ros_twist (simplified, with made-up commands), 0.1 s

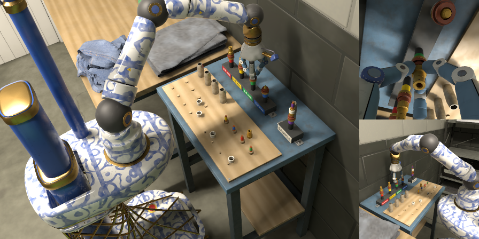R 596 51 102, 0 -1 -100, -99 15 0, 13, tips 0 -14 146, 13 6 145, -12 9 146. Base. Camera 1 -877 1101, 19 65 -74, 89 -43 -14

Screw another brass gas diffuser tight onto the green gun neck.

twist: {linear: {x: -0.006, y: 0.001, z: 0.001}, angular: {x: 0.00, y: 0.00, z: 0.00}}
gripper: {position: 0.020}
thumb: {thumb_x: 0.000, thumb_y: 0.000, thumb_z: 0.000}
index: {index_x: 0.000, index_y: 0.000, index_z: 0.000}
middle: {middle_x: 0.000, middle_y: 0.000, middle_z: 0.000}
cmd_vel: {linear: {x: 0.000, y: 0.000}, angular: {z: 0.00}}
